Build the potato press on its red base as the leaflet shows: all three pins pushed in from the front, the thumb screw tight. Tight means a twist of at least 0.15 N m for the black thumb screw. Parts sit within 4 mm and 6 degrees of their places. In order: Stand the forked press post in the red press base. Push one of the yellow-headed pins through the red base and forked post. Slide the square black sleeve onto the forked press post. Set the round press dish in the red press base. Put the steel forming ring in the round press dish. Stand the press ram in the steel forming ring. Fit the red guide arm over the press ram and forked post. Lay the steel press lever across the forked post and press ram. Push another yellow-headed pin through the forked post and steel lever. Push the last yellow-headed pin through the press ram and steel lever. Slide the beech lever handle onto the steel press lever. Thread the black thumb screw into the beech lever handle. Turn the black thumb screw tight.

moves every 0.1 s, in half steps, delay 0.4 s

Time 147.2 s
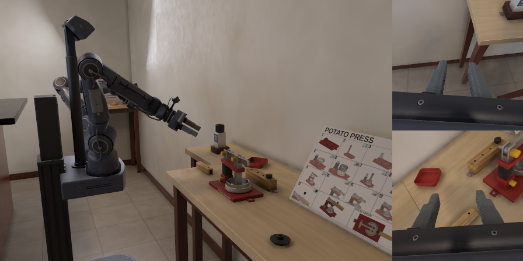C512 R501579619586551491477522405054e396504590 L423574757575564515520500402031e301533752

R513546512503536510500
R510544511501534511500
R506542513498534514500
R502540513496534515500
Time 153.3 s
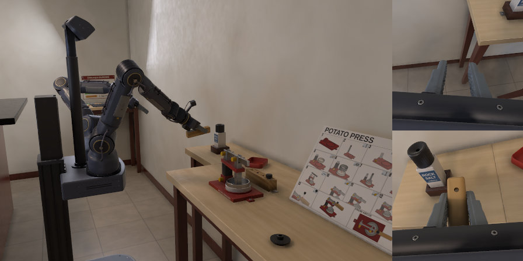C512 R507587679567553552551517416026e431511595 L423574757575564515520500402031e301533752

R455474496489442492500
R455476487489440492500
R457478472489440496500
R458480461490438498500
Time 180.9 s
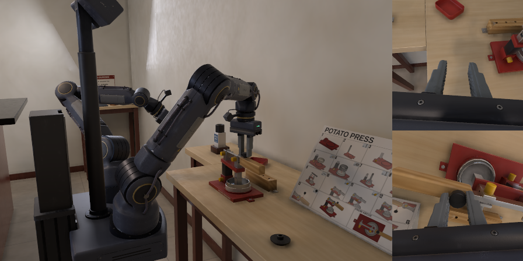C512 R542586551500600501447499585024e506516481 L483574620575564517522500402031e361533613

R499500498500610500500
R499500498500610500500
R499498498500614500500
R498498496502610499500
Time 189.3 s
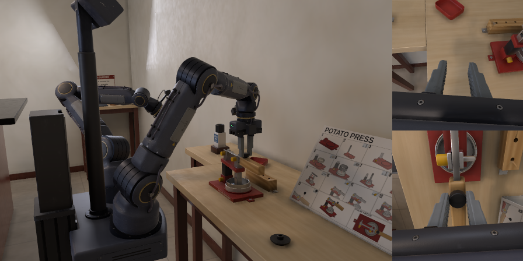C512 R543587551500600500597500524024e498511488 L483574620575564517522500402031e361533613

hold
hold
hold
R499500498500500500510
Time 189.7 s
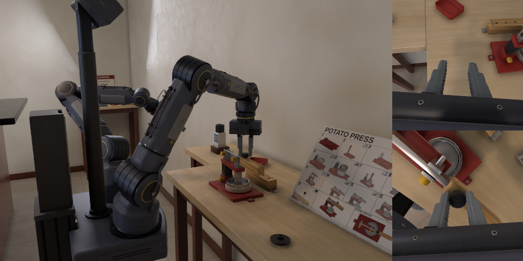C512 R543587551500600500594500465024e496510489 L483575620575564517522500402031e361533613

R499500498500500500509
hold
hold
R498498496500492500500
R498498496500452500500
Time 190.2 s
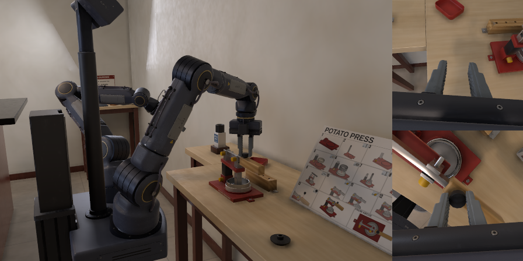C512 R543587551501600500593500464024e496510489 L484574620575564517522500402031e361533613

R498498496500412500500
R499498498499392498500
R499498498499388498500
R497500499500388500500
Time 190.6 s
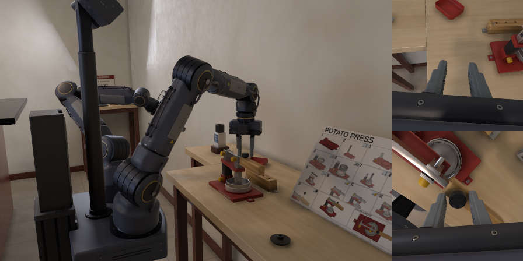C512 R543587551500600500596500470033e497511489 L484574620575564517522500402031e361533613

R498500496500388500500e521512483
R498498496500386500500
R499498498500388500500
R499498498499390498500
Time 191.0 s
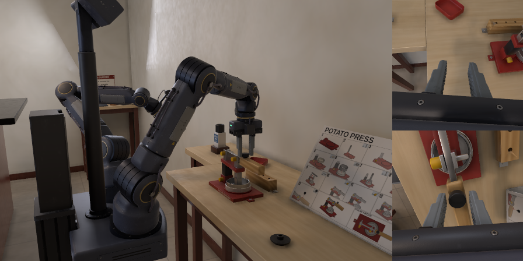C512 R543587551501600500588499547033e500512487 L484574620575564517522500402031e361533613

R499498498499388498500
R496498497500390500500
R499500498500388500500e523516488
R499500498499390498500
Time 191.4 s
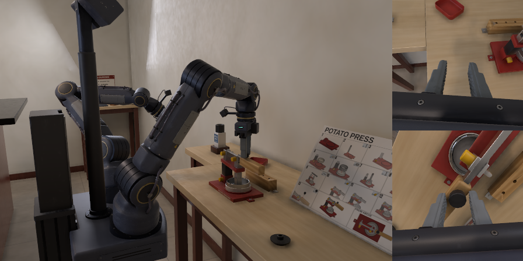C512 R543587551501600501534499594033e503514484 L484574620575564517522500402031e361533613

R499500498499388498500
R496498497497390499500
R499498498497390499500
R499498498500390500500e521518489
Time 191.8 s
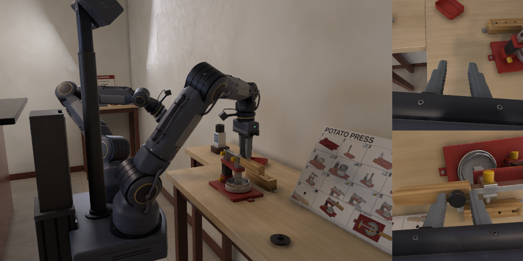C512 R543587551501600501443499582033e508517481 L483574620575564517522500402031e361533613

R499500498500388500500
R498500496499386498500
R498500496499388498500
R499498498500388500500e522522491
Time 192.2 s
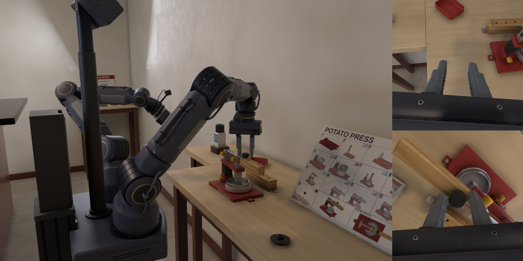C512 R543587551501600500403501524033e510519480 L483574620575564517522500402031e361533613

R499498498500388500500
R499500498499390498500
R497500499499388498500
R497500499499388498500e524526495
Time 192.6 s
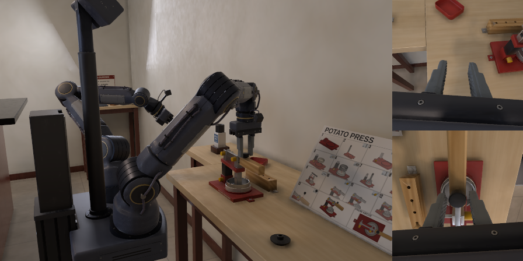C512 R543587551501600501424501436033e516524477 L483574620575564517522500402031e361533613

R499498498500388500500
R498498496500390500500
R499498498499396498500
R499500498499436498500
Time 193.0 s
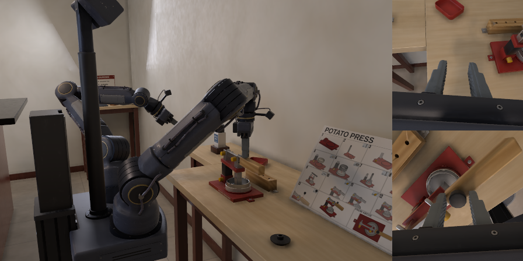C512 R543587551501600501496501400033e520529475 L483574620575564517522500402031e361533613

R499500498500478500500
hold
R499498498500500500467
hold
